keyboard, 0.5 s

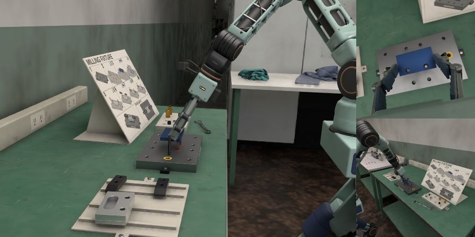R 4 310 1084, -48 88 6, 12 0 99, 99. Base. Camera 387, 1 25 97, 100 -3 0

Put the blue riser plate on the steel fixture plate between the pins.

> d2 f7 w1 x10
